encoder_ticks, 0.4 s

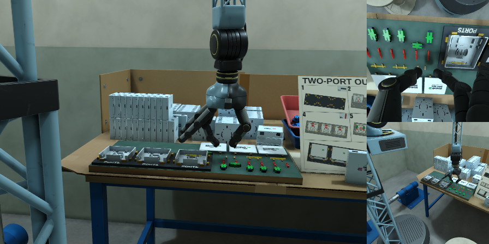R joints 9 70 -1 107 -53 -6 -67, 629 -85 82, 11 4 -99, -36 93 0, 26, tips 0 -26 176, 30 122 159, 0 24 178, -30 125 157. Torso joints 797. Base. Camera -257 -421 339, 86 46 -21, 47 -88 1
2150,2847,2032,3271,1441,1979,1285,26,0,-26,176,30,122,159,0,24,178,-30,125,157,797,0,0,2048

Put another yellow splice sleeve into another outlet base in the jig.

2310,2874,2178,3167,1466,2181,1134,26,0,-26,176,30,125,156,0,23,178,-30,125,157,799,0,0,2048
